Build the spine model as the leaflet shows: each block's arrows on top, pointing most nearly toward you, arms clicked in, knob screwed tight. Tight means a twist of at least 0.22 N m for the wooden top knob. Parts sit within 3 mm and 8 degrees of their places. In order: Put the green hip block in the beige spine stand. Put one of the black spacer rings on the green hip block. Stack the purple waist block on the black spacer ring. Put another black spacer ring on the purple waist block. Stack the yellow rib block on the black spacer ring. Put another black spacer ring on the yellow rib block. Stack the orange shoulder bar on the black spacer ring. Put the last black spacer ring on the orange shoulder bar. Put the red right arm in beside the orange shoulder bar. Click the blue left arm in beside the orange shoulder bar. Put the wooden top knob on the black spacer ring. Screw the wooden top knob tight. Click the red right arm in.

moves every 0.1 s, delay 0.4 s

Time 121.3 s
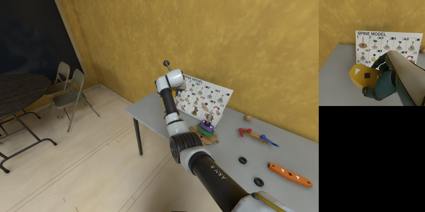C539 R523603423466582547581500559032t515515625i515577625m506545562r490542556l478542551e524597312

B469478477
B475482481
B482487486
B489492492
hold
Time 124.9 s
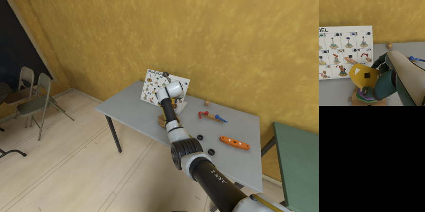C538 R523618424465582546580501560032t515515625i515577625m506545562r490542556l478542551e525602309

R500535498
R500536498
R500532498
R500525498
R500516498
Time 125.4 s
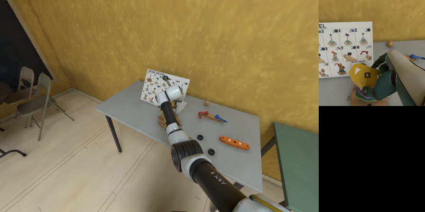C538 R523625424466582546580501560032t515515625i515578625m506545562r490542556l478542551e525603308

R500510498
R500505498
R500501498t501512498i502488498
Rt500504500i500496500
R499498499500499500500t500499500i500501500
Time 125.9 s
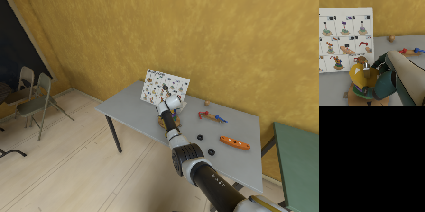C538 R523639424465582546580501560032t515515625i515578625m506545562r490542556l478542551e526606306

Rt500497500i500503500
Rt500495500i500505500
Rt500491500i500508500m500499505r500500503l501498502
Rt500494500i500506500m500498507r500499504l500499503
Rm500498507r500500505l501498505
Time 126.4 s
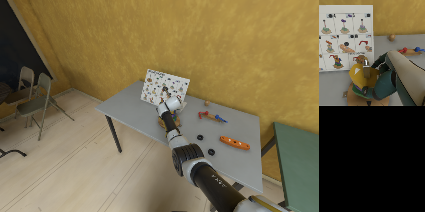C538 R523640424465582545580501560034t515514625i515580625m506545562r490542556l478542551e526607306

R502492495t500498500i500502500m500500506r500500504l500499503
R507481488m500500505r500500503
R516477478500501500500t500502500i500497500r500498504l500499504
R525481467t500508500i500491500m499500500r500499502l501500502
R532491459500501500500t500503500i500498500m500500501r500499502l501500503
